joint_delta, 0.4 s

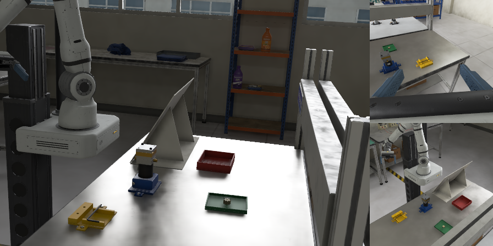R joints 131 3 132 69 81 38, 6 -376 1130, 78 -51 -36, -50 -86 12, 110. Torso joints 479. Base. Camera 761 -1538 1349, -17 95 -25, 98 19 5

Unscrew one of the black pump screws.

R409429472394454692460
